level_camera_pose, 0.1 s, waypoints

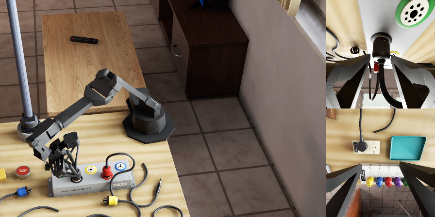R -787 1258 1013, 0 100 0, 96 0 28, 66. L -237 1363 1257, 60 79 16, -24 -1 97, 35. Camera 2239, 3 65 76, 100 -5 0
R303815503500600500596500528066 L441841564560579516476499597035

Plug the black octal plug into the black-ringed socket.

L441838564557581515476499597026
